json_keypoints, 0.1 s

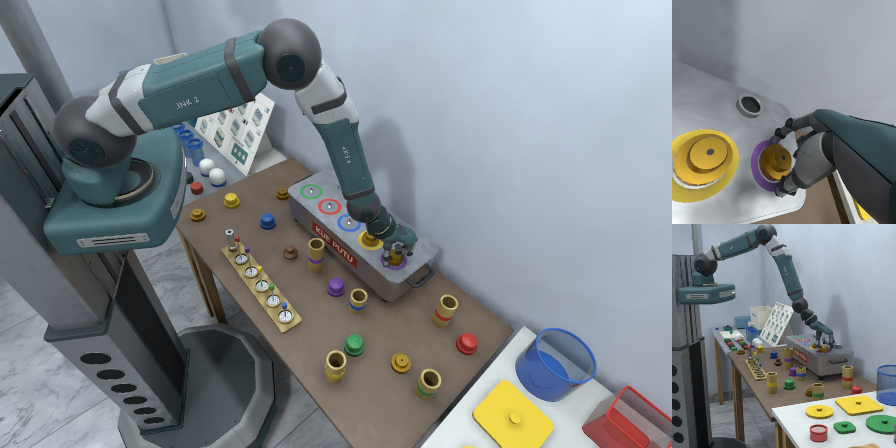R 642 -12 141, 0 0 -100, 100 -5 0, 24, tips -5 18 125, 35 70 126, 7 44 69. Camera 330 -589 900, 17 68 -72, 98 -18 6
{"arm": {"points": [642.8, -11.7, 261.0, 620.6, -10.6, 141.1, 664.4, -12.6, 141.0], "thumb": [-4.8, 18.2, 124.6], "index": [35.0, 70.4, 125.7], "middle": [6.5, 43.7, 69.4]}}

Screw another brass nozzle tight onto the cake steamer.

{"arm": {"points": [642.9, -11.8, 261.1, 632.0, -11.2, 141.1, 653.3, -12.2, 141.1], "thumb": [4.1, 35.4, 124.2], "index": [27.5, 54.3, 122.6], "middle": [6.5, 43.7, 69.5]}}
